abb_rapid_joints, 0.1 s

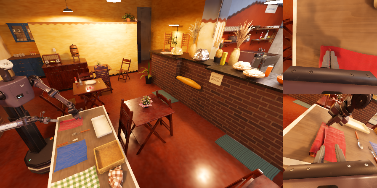R joints 1 40 -59 115 20 -26 -3, 442 -14 90, 76 48 -43, 64 -64 42, 29. L joints 58 -7 -38 18 -34 -82 91, 631 140 26, 0 44 -90, 55 -75 -37, 2. Torso joints 790. Base. Camera 1619 -957 1065, -14 86 -49, 99 15 -1
T_ROB_R: MoveAbsJ [1.1,39.9,-58.9,115.0,20.4,-25.6,-2.8], vmax, fine, tool0;
T_ROB_R: g_MoveTo 28.8;
T_ROB_L: MoveAbsJ [58.2,-7.0,-37.8,18.1,-34.3,-82.2,91.2], vmax, fine, tool0;
T_ROB_L: g_MoveTo 2.0;
Set_torso [790.2];
Set_base [0.0,0.0,0.0];

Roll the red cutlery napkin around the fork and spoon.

T_ROB_R: MoveAbsJ [1.0,39.2,-61.9,112.8,26.0,-19.7,-12.6], vmax, fine, tool0;
T_ROB_L: g_MoveTo 3.0;
Set_base [0.0,-0.1,0.0];
